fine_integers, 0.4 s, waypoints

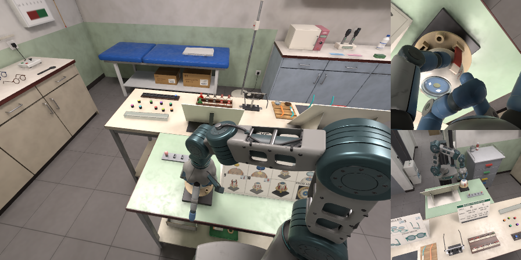R 335 221 151, 9 5 -99, -1 100 5, 26, tips 0 -23 157, 126 0 136, 0 22 158, 24 0 98. Base. Camera 21 177 733, 71 12 -69, 17 -99 0
33498,22110,15102,-101,30531,820,2606,0,-2291,15733,12624,0,13564,0,2215,15827,2376,0,9786,0,0,0

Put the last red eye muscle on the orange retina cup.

33599,22135,16841,32,30529,813,2608,0,-2245,15736,12587,0,13605,0,2215,15727,2357,0,9866,1,4,-1
